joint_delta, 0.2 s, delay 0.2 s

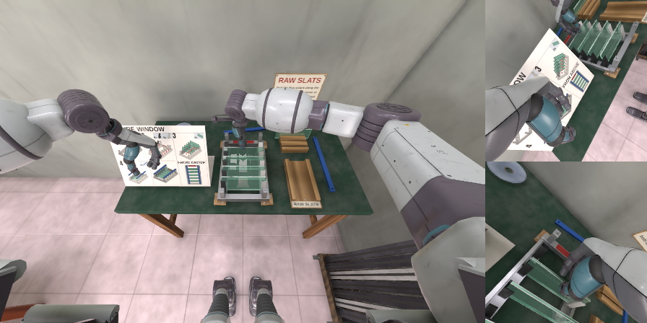R joints 81 24 -90 92 55 -85 65, 660 1 113, -36 -18 -92, 93 0 -36, 14, tips 21 41 154, 33 75 154, 9 75 154. L joints 84 81 -86 127 77 -70 18, 445 366 225, -37 20 -91, -79 44 42, 40, tips 21 -28 153, 34 -88 154, 9 -88 154. Torso joints 558. Base. Head 0 54. Camera 115 0 728, 58 0 -81, 0 -100 0

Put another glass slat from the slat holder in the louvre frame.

R489510510559402542592502t500499500i500501500m500501500 L499499499499500501500501t500500500i500500500m500500500 B500500500
